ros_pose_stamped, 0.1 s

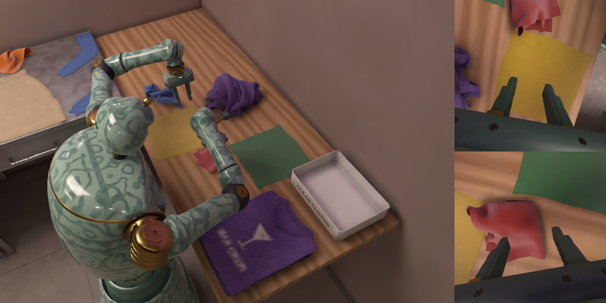R 465 145 900, 27 13 -95, 48 -88 1, 65. L 430 382 981, 0 -27 -96, -100 -2 0, 40. Base. Camera 106 -721 1984, 27 59 -77, 89 -45 -3
right_pose: {position: {x: 0.4648, y: 0.1449, z: 0.8998}, orientation: {x: -0.958, y: -0.244, z: -0.151, w: 0.031}}
right_gripper: {position: 0.0647}
left_pose: {position: {x: 0.4302, y: 0.3816, z: 0.9814}, orientation: {x: 0.709, y: -0.692, z: 0.095, w: 0.095}}
left_gripper: {position: 0.0399}
base: {forward: 0.0000, left: 0.0000, turn_left: 0.000}

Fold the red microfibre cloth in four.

right_pose: {position: {x: 0.4658, y: 0.1480, z: 0.8980}, orientation: {x: -0.957, y: -0.244, z: -0.154, w: 0.035}}
left_pose: {position: {x: 0.4298, y: 0.3821, z: 0.9816}, orientation: {x: 0.709, y: -0.692, z: 0.094, w: 0.095}}
base: {forward: 0.0002, left: -0.0002, turn_left: 0.000}
